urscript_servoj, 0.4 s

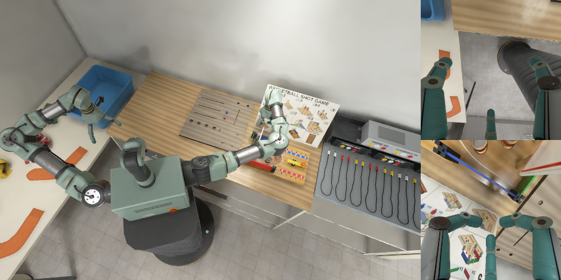R joints 62 86 -61 74 -127 110 77, 359 -670 127, 0 0 -100, 57 82 0, 33, tips 0 -25 133, 21 12 132, -21 12 133. L joints 120 47 -93 115 -105 122 -62, 399 213 329, 0 0 -100, 0 -100 0, 142, tips 0 82 147, 71 -41 147, -71 -41 147. Torso joints 431. Base. Camera -309 -174 1277, 47 -11 -87, -23 -97 0
servoj([1.0785, 1.5074, -1.0646, 1.3001, -2.2234, 1.9174, 1.3373]) # right
rq_move(195) # right
set_thumb([0.000, -0.025, 0.133]) # right
set_index([0.021, 0.012, 0.132]) # right
set_middle([-0.021, 0.012, 0.133]) # right
servoj([2.1012, 0.8145, -1.6214, 2.0077, -1.8304, 2.1266, -1.0836]) # left
rq_move(0) # left
set_thumb([0.000, 0.082, 0.147]) # left
set_index([0.071, -0.041, 0.147]) # left
set_middle([-0.071, -0.041, 0.147]) # left
set_torso([0.431])
set_base([0.000, 0.000, 0.0000])

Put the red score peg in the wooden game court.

servoj([1.1423, 1.3227, -1.0477, 1.4022, -2.3694, 2.0326, 1.5386]) # right
set_middle([-0.022, 0.012, 0.133]) # right
servoj([2.1013, 0.8148, -1.6206, 2.0087, -1.8298, 2.1266, -1.0824]) # left
set_base([0.000, 0.000, -0.0004])
